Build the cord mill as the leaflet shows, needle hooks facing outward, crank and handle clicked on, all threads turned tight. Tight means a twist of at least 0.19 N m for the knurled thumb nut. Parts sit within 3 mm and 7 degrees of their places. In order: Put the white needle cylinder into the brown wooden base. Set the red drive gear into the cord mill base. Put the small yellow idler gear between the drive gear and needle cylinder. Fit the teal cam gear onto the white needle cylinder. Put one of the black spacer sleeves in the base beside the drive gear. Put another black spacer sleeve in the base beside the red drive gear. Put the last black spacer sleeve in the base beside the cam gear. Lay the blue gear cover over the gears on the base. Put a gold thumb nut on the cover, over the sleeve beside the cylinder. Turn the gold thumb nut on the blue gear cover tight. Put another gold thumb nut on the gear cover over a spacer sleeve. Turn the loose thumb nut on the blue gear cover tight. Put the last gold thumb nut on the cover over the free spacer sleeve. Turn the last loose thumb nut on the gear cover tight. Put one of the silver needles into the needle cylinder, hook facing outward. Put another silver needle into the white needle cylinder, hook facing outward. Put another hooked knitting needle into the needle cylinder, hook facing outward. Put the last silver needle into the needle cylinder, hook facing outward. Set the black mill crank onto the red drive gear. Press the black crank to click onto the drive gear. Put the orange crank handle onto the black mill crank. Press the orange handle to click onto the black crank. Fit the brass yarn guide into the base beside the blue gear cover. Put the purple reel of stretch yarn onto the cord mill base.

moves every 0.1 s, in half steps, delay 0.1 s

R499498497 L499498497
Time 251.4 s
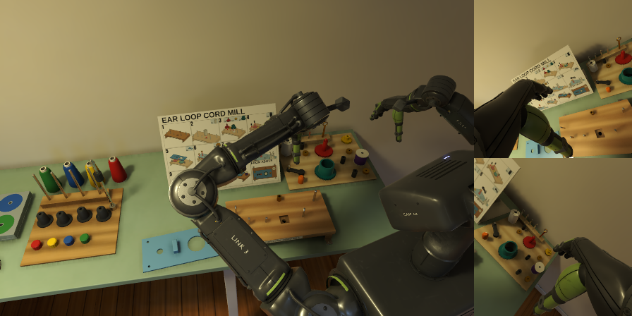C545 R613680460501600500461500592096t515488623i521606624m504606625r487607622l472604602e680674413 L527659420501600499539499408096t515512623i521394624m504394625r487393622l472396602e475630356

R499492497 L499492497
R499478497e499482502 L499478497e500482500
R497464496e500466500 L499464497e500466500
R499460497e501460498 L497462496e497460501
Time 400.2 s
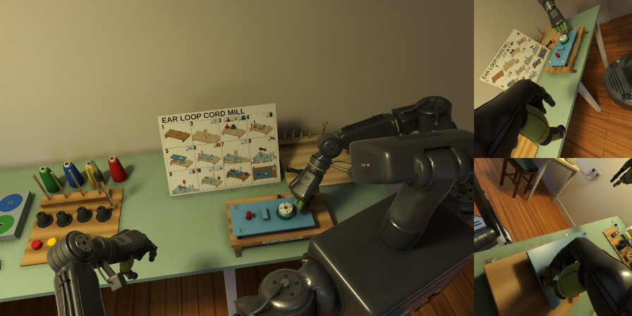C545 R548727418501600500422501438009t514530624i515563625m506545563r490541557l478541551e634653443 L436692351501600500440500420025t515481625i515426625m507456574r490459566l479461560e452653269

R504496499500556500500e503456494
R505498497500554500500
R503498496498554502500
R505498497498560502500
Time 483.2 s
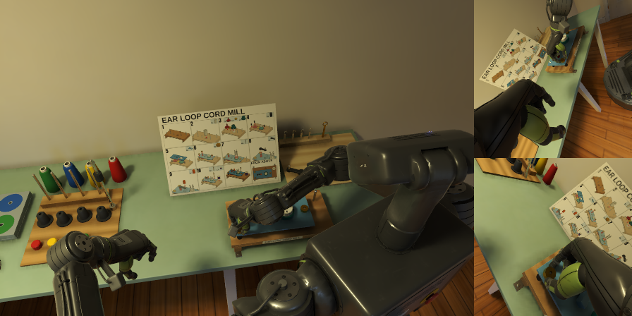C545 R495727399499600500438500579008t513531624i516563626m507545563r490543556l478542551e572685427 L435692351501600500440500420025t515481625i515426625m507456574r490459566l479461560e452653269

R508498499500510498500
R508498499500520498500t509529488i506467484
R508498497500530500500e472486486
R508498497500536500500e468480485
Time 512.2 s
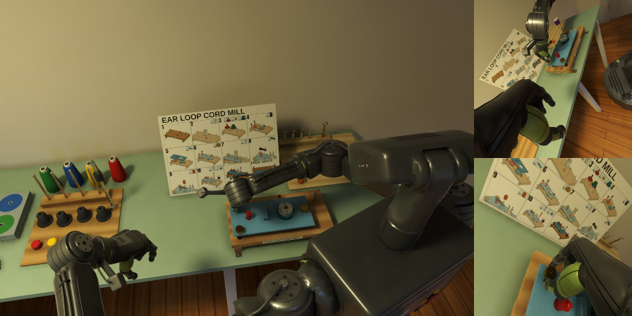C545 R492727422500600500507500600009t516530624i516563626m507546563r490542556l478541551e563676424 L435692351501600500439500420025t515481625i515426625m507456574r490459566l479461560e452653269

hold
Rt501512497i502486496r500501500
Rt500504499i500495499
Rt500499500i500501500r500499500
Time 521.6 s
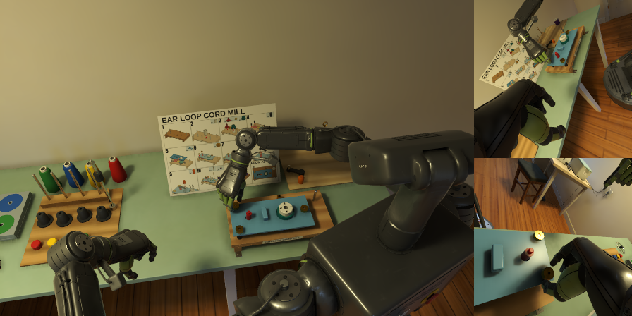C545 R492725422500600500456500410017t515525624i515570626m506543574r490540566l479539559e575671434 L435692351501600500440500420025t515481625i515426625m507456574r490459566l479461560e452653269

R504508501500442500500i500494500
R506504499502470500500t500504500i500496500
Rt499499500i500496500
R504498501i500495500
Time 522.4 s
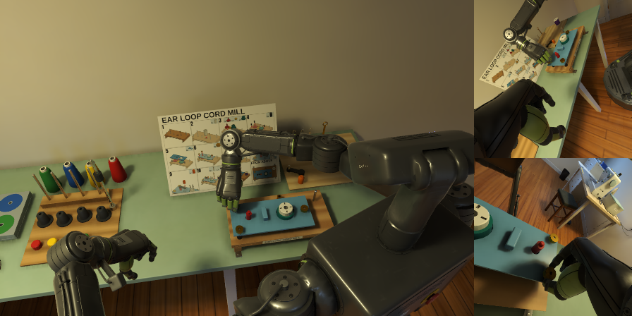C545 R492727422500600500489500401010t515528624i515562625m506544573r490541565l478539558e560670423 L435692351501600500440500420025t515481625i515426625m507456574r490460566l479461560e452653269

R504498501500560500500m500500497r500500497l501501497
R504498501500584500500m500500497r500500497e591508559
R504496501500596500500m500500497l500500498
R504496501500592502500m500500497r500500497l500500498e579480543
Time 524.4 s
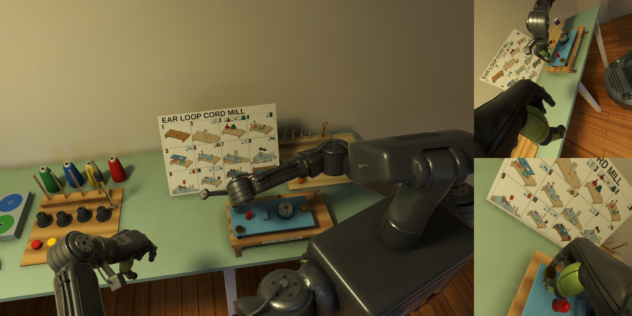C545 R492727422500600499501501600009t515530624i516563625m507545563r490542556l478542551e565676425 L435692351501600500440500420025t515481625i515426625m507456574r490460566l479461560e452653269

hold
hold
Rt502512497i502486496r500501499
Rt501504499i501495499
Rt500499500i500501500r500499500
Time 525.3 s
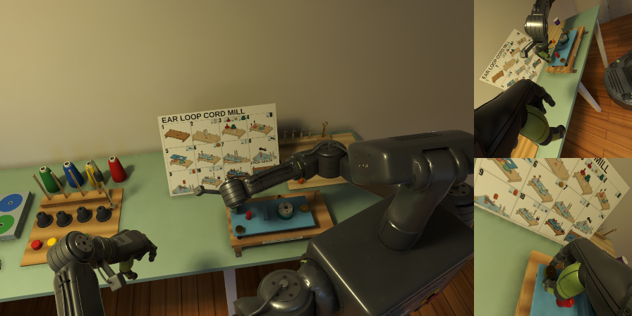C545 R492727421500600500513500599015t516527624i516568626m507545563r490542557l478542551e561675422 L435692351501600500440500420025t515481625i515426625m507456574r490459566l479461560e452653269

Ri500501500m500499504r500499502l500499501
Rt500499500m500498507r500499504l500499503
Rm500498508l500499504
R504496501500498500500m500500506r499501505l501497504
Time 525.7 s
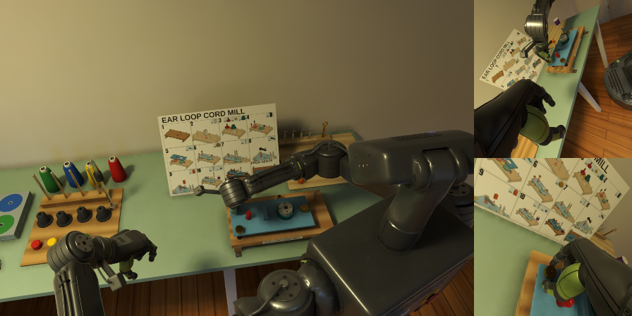C545 R492727421500600500513500599016t516525624i516569626m507543568r490541559l478541553e561675422 L435692351501600500440500420025t515481625i515426625m507456574r490459566l479461560e452653269

R504492501500478500500m500501504r500499505l501499505
R502488498500452500500m500500502r500499505l501499504
R504486501500426500500m500500502e548478545
R504486501500408500500l500500502e565472554
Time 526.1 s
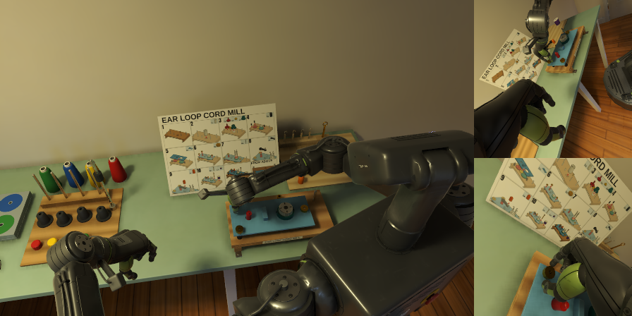C545 R492725421500600500488500599017t515525624i516569626m507543573r490540565l479539558e564674426 L435692351501600500440500420025t515481625i515426625m507456574r490460566l479461560e452653269

R504490501500400500500l500500501e572478550
R502494498500398502500e575482545
R502496498498398502500
R502498498498400500500
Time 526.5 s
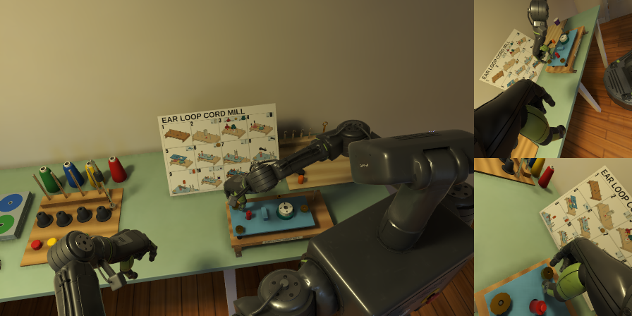C545 R492724421501600500424500565017t515525624i516569626m507543574r490540566l479539560e579669436 L436692351501600500440500420025t515481625i515426625m507456574r490460566l479461560e452653269

R502496500500410502500e540484518
R500496500500420502500e523476511
R500498500500426502500
R502498502500428502500
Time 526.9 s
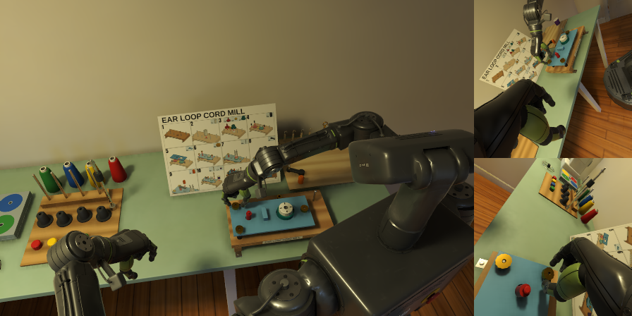C545 R492724421501600500400501505017t515525624i516569626m507543574r490540566l479539560e589665441 L436692351501600500440500420025t515481625i515426625m507456574r490460566l479461560e452653269

R502498502500430502500
R502498500500428500500
R502498498500422500500e466524483
R502498498500418500500
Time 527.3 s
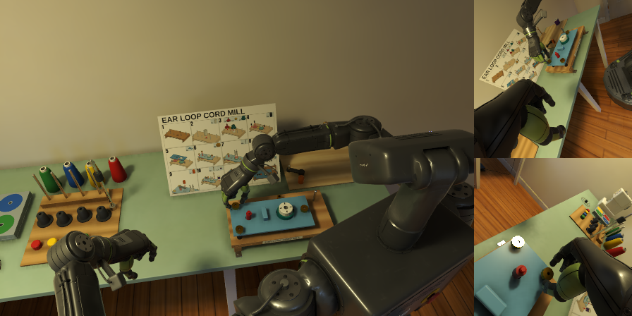C545 R492724422501600500411501454017t515525624i516569626m507543574r490540566l479539560e588668440 L436692351501600500440500420025t515481625i515426625m507456574r490460566l479461560e452653269

R502502498500412500500
R502508498500404500500t499501500i499496499e408504451
R502510498500410502500t500504500i500494499
R502508500502426502500i500494500
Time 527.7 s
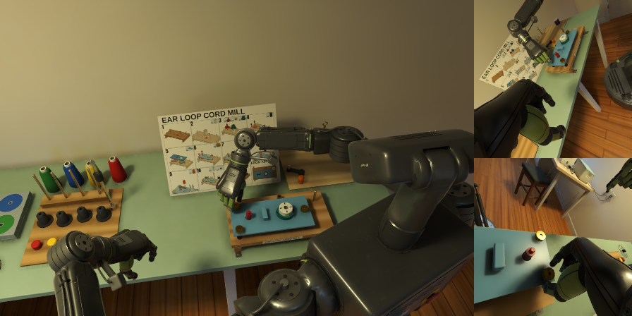C545 R492725422500600500459500409016t515525624i515567625m507543574r490540566l479539560e574671433 L435692351501600500440500420025t515481625i515426625m507456574r490460566l479461560e452653269

R504508499502454500500t500504500
R506502501502480500500t500498500i500496500
Ri501494500
R504498501t500502500i500497499
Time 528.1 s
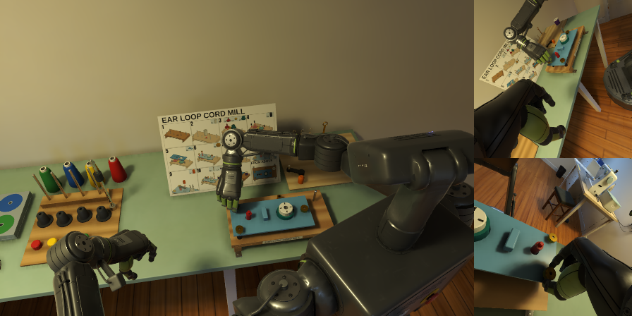C545 R492727422500600500486500401012t515526624i515563626m507543574r490540566l479539560e562670424 L435692351501600500440500420025t515481625i515426625m507456574r490460566l479461560e452653269

Rt500509498i501491497m500500499r500500499l500500499
R502500500500502498500t501516496i502485494m500500497r500500497l501500497
R504498501500520500500t501517496i503482494
R504498501500544500500m500500497r500500497
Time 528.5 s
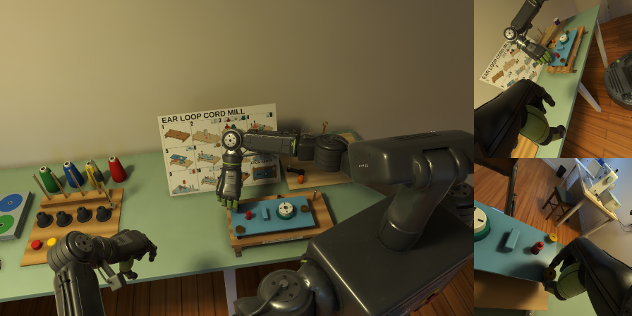C545 R492727421500600500484500401009t515528624i515561625m507543572r490540564l479539558e561670424 L435692351501600500440500420025t515481625i515426625m507456574r490459566l479461560e452653269

R504498503500570500500m500500497r500500497l501500497e577508553
R504498503500590500500m500500497r500500497
R504498501500594502500t503515495i503483494m500500497r500500497
R504498501500590502500m500500497r500500497l500500498e567470538
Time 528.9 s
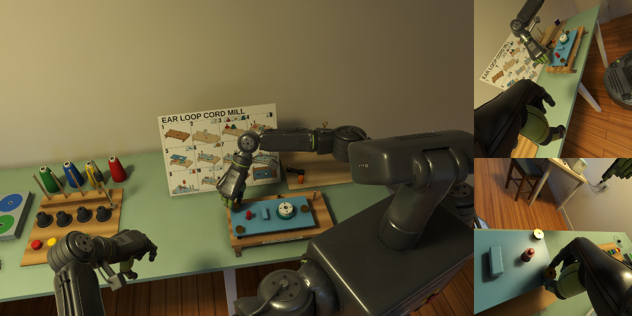C545 R492727422501600500435501424008t514530624i515562626m507544569r491540561l480539555e577672434 L436692351501600500440500420025t515481625i515426625m507456574r490460566l479461560e452653269

R504496501500582502500
R504496499500574502500m500500497r500501498l500501498
R504496499500568502500
R505498497498566500500e504482503
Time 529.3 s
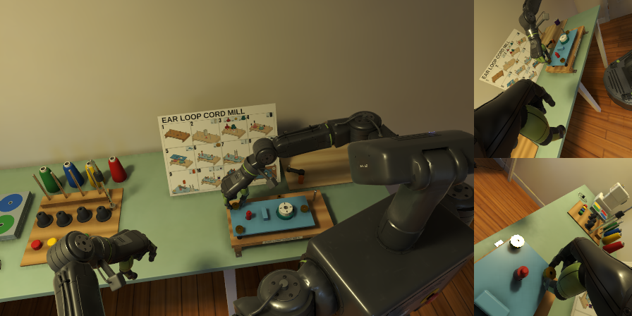C545 R492727422500600500404500472008t515530624i516562626m507544565r491540558l479540552e588664441 L435692351501600500440500420025t515481625i515426625m507456574r490460566l479461560e452653269

R505498497498570498500m500501498r499501499l500501499e498518498
R504498499500576500500
R504498499500584500500
R505498497500594500500t503514496r500501499l500501499
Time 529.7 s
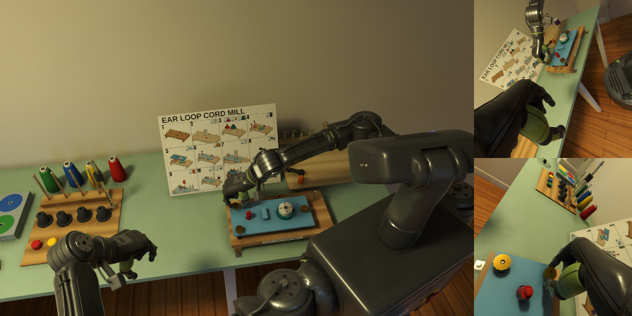C545 R492727422500600500403501524009t515530624i516563626m507545563r490541557l479541552e588665441 L435692351501600500440500420025t515481625i515426625m507456574r490460566l479461560e452653269

R505498497500602500500
R505498497502604500500
R505498497500604498500r500502499e422514455
R505498497500604498500
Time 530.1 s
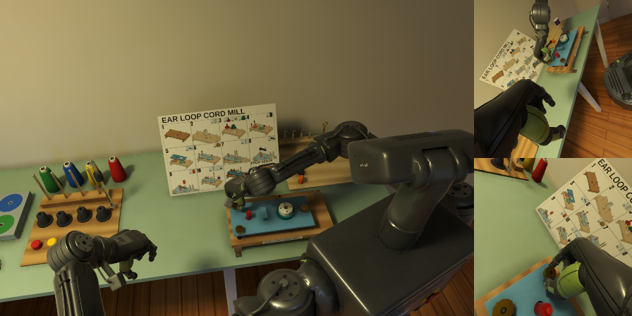C545 R492727422500600500445500583009t515530624i516563626m507545563r490542556l478542551e578669436 L435692351501600500440500420025t515481625i515426625m507456574r490460566l479461560e452653269

R505498497500596498500
R503496494500580498500
R505498495500556498500
R505498495500528500500
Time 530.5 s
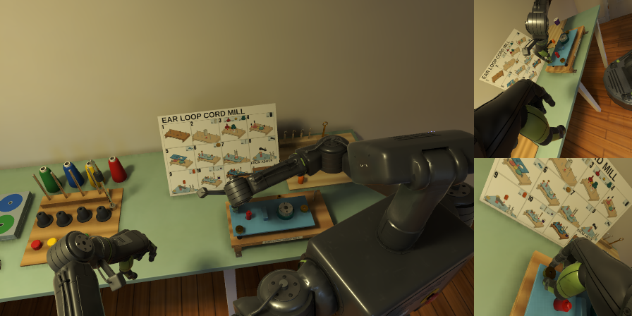C545 R492727422500600500506500600009t516530624i516563626m507545563r490543556l478542551e563673425 L435692351501600500439500420025t515481625i515426625m507456574r490459566l479461560e452653269

hold
hold
hold
Rt500508498i501490497
Rt500501500i500499500
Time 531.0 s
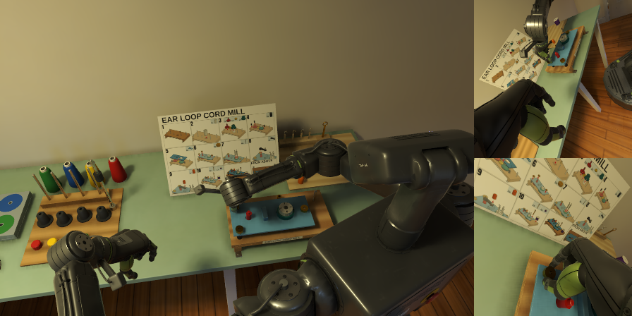C545 R492727422500600500513500599009t516530624i516563626m507545563r490543556l478542551e561674423 L436692351501600500439500420025t515481625i515426625m507456574r490460566l479461560e452653269

R503496496t500498500i500502500
Rt500496500i500503500e494492497
Rt500494500i500506499m500499502r500499502l500499501
R502498498t499496500i499506499m500499506r500498504l500498504
Ri499504499m500498507r500496505l501498506
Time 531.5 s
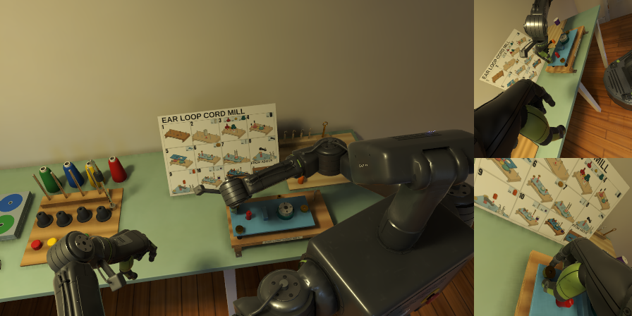C545 R492726422500600500513500599016t516525624i516568625m507544564r490543557l478541551e561673423 L436692351501600500440500420025t515481625i515426625m507456574r490459566l479461560e452653269

Ri499501500m499499507r500498506
Ri500499500m499500505r500500504l500500502
R502496498r500501503l500500502
R502494498500488500500r500500502
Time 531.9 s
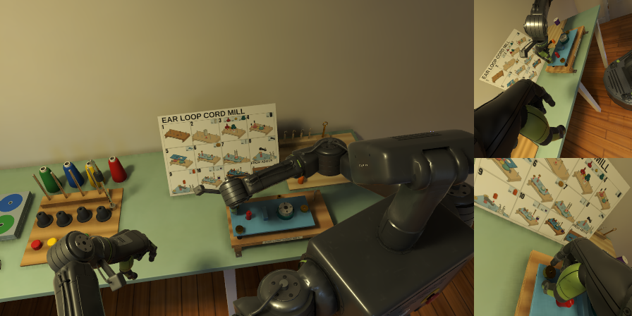C545 R492727422500600500513500599018t515524624i515571625m506543572r490540563l479540556e561673423 L435692351501600500440500420025t515481625i515426625m507456574r490460566l479461560e452653269

R502490498500464500500m500501502r500500502l501499503
R504488501502440500500r500500502l500500502
R504486501502418500500e556474548
R504488501500404500500e567472552
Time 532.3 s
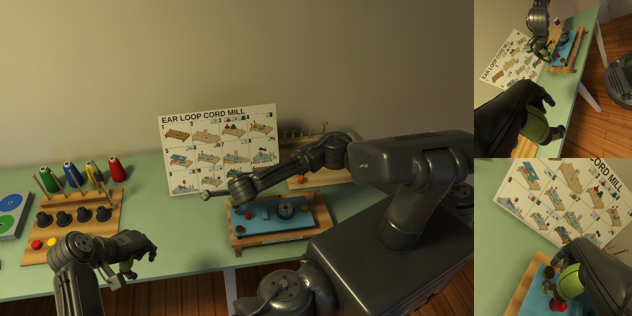C545 R492725421501600500480500598018t515524624i515571625m506543574r490540566l479539559e565671427 L435692351501600500440500420025t515481625i515426625m507456574r490460566l479461560e452653269

R502492500498398500500e574478549
R502496500498398502500e571486540
R502496498500398502500
R502496498500402502500
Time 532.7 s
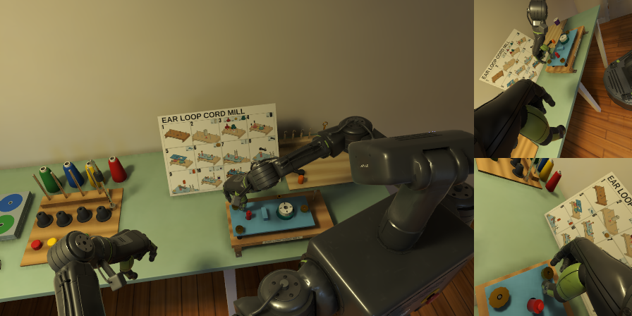C545 R492724421501600500419501558018t515524624i515571625m506544574r490541566l478539559e581666437 L436692351501600500440500420025t515481625i515426625m507456574r490460566l479461560e452653269

R502496500500414502500e532476515
R502498502500422502500
R500496502498426502500
R500498502498428502500
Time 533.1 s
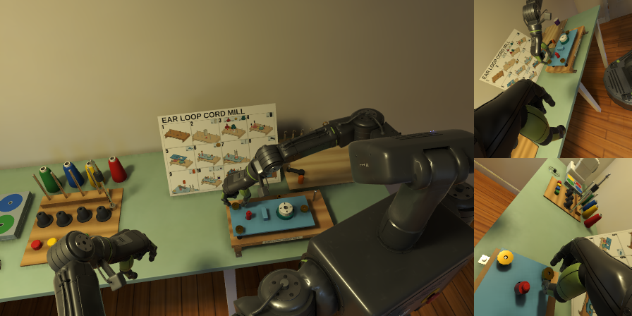C545 R492724421501600501400501498018t515524624i515571625m506544574r490541566l478539559e589662441 L436692351501600500440500420025t515481625i515426625m507456574r490460566l479461560e452653269

R502496500500430502500
R504498499500426500500e471524488
R502498498500420500500
R500500498500414500500
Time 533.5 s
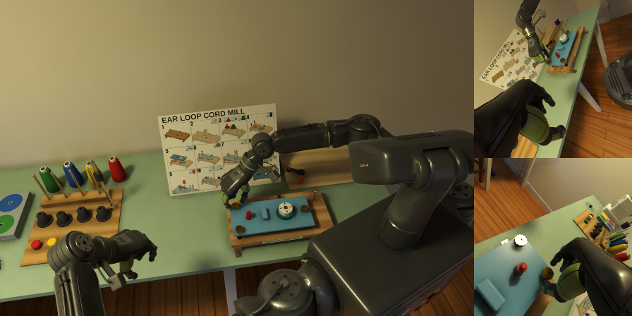C545 R492724422501600500415501447018t515524624i515571625m506544574r490541566l478539559e587667440 L436692351501600500440500420025t515481625i515426625m507456574r490459566l479461560e452653269

R502506498502406500500
R502510498502406502500t500503500i500496500e411506445
R502512498500420502500e409492441
R504508499500442500500t500503500i500496500e427494445
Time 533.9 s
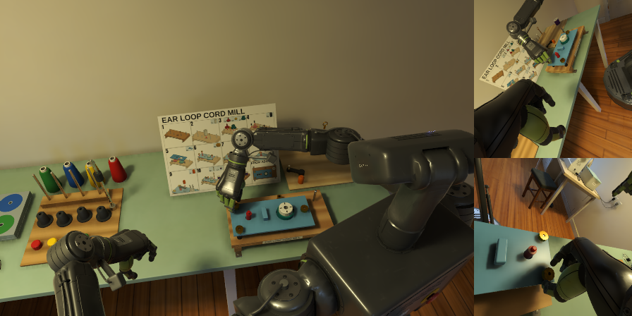C545 R492726421500600500466500406016t515525624i515569625m506544574r490541566l478539559e571671432 L435692351501600500440500420025t515481625i515426625m507456574r490459566l479461560e452653269

R504502499500472500500t500503500i500496500e460498468
R504500501502492500500t500498500i500496500
Ri500496500
R504498499i500496500
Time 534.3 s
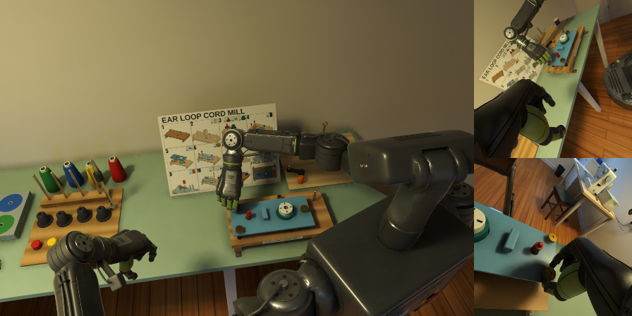C545 R492727422500600500485500401013t515526624i515564625m506544574r490541566l478539559e562670425 L436692351501600500440500420025t515481625i515426625m507456574r490460566l479461560e452653269

Ri500495500
R502498500500510500500t500504500i500497499
R502498502500532500500t500510498i501492497m500500498r500500498l501500498
R504498503500560500500t501515497i502487495m500500497r500500497
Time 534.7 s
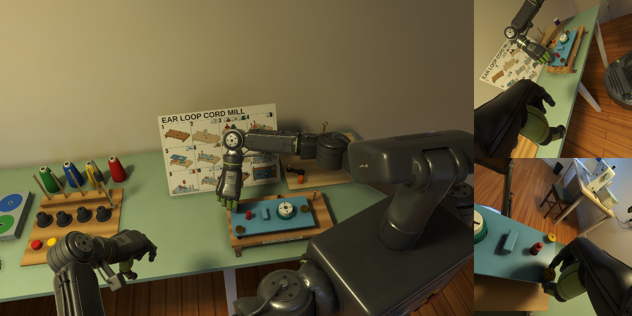C545 R492727421500600500479500402012t515526624i515562625m506544574r490541566l478539559e563670426 L435692351501600500440500420025t515481625i515426625m507456574r490460566l479461560e452653269

R504498503500584500500t501515496i502485494l501500497e585502556
R504496501500594502500t502515496i503484494m500500497r500500497
R504496501500590502500m500500497r500500497l500500498
R504496501500582502500m500500497l500500498e550456529
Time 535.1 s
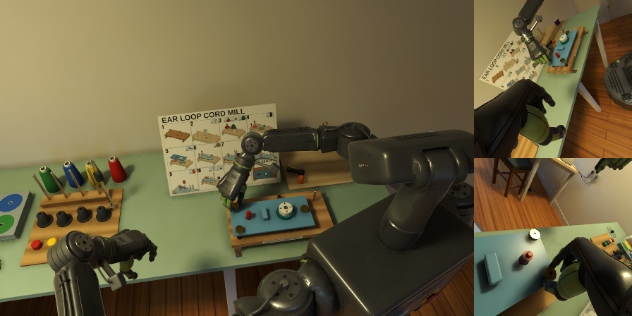C545 R492727421500600501427501431009t514529624i516562625m506544571r491540562l479539556e580671436 L436692351501600500439500420025t515481625i515426625m507456574r490460566l479461560e452653269

R504496501500576500500m500500497r499500497l500500498
R504496499500570502500
R504496499500564502500t503514496m500500497r500501497l500501498e507466505 Le498500502
R506496497498566500500e502506500
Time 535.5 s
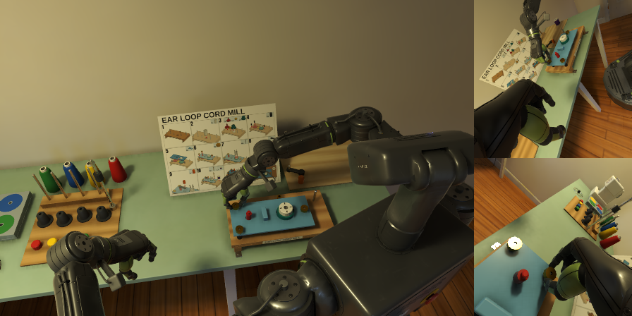C545 R492727421500600500402500479009t514529623i516562625m506544567r490540559l479540554e587661441 L435692351501600500440500420025t515481625i515426625m507456574r490460566l479461560e452653269

R506498497500572500500t504513497m500500497r500501498l500501498e501546496
R504498499500576500500e493562491
R504496499500586500500t505512497i502483495m500501498r499501498l500501498
R505496497500596500500
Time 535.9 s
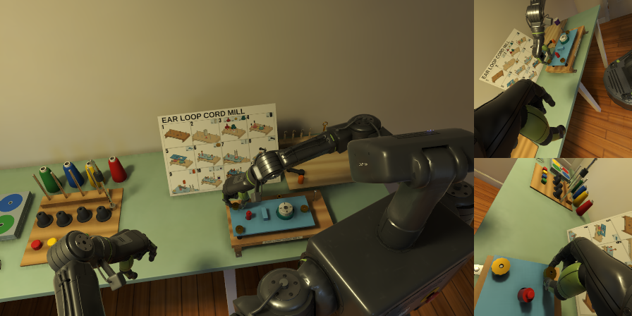C545 R492727422501600499405501532009t515530624i516563625m506544564r490541557l478541552e588667440 L435692351501600499440500420025t515481625i515426625m507456574r490460566l479461560e452653269

R505498497502602500500
R503498496500604500500e421518457
R503498496500604498500
R505498497500602498500t501512497i503482494m500500499r500501500e417508444
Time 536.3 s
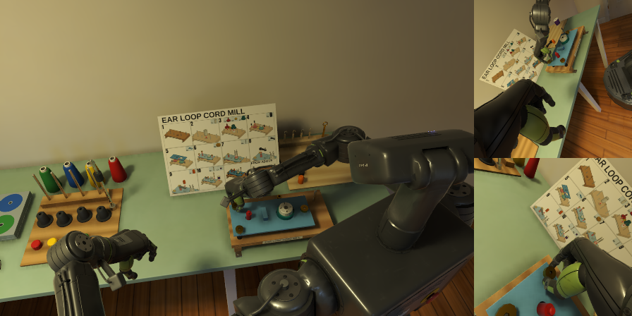C545 R492727422500600499452501588009t517530624i515563626m506545563r490542556l478542551e576672434 L435692351501600500439500420025t515481625i515426625m507456574r490460566l479461560e452653269

R505498495500588498500
R503498494500572498500
R503498494500544498500e464502467
hold
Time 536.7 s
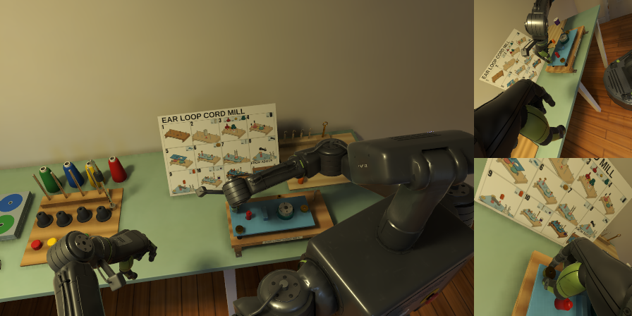C545 R492727422500600499510501600009t517530624i516563626m506545562r490543556l478542551e563675424 L435692351501600500439500420025t515481625i515426625m507456574r490460566l479461560e452653269

R503498494500504500500
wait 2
Rt500510497i502485495
Rt500504499i501494498
R503496496t500499500i500501500
